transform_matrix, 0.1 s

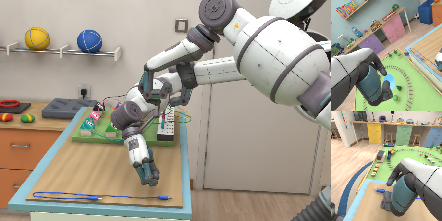R 565 152 59, -49 1 -87, 3 100 -1, 7, tips 25 38 134, 26 78 135, 9 54 93. L 524 457 406, 0 0 -100, -100 0 0, 7, tips 24 -38 133, 26 -78 135, 8 -54 93. Base. Camera 446 1441 688, 7 -96 -28, -99 -9 5
right matrix: -0.873 0.035 -0.487 0.565 0.033 0.999 0.012 0.152 0.487 -0.006 -0.873 0.059; gripper: 0.007; thumb: 0.025 0.038 0.134; index: 0.026 0.078 0.135; middle: 0.009 0.054 0.093
left matrix: -0.003 -1.000 0.003 0.524 -1.000 0.003 -0.003 0.457 0.003 -0.003 -1.000 0.406; gripper: 0.007; thumb: 0.024 -0.038 0.133; index: 0.026 -0.078 0.135; middle: 0.008 -0.054 0.093
base: 0.000 0.000 0.000

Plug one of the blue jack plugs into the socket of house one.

right matrix: -0.876 0.033 -0.482 0.564 0.029 0.999 0.015 0.154 0.482 -0.001 -0.876 0.038; thumb: 0.025 0.039 0.133
left matrix: -0.003 -1.000 0.004 0.523 -1.000 0.003 -0.003 0.457 0.003 -0.004 -1.000 0.406; gripper: 0.008; thumb: 0.024 -0.039 0.133; middle: 0.009 -0.054 0.092
